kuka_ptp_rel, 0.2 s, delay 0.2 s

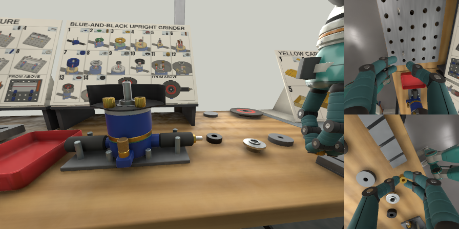R joints 98 96 -74 138 98 -78 -89, 347 -270 48, -5 2 -100, -89 45 5, 6, tips 0 -12 145, 12 12 146, -12 12 146. L joints 114 118 -74 113 -69 98 14, 372 452 195, 0 0 -100, 98 -17 0, 19, tips 0 19 145, 12 -18 146, -12 -18 147. Torso joints 395. Base. Head -6 16. Camera 190 -10 148, 96 -10 -27, -11 -99 0

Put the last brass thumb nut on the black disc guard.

R: PTP_REL {A1 7.82, A2 -2.44, A3 -1.59, A4 -1.64, A5 4.70, A6 -3.03, A7 5.25}
R: GRIP(0.0)
L: PTP_REL {A1 0.05, A2 -0.10, A3 0.07, A4 -0.14, A5 0.00, A6 0.11, A7 0.00}
L: GRIP(19.3)
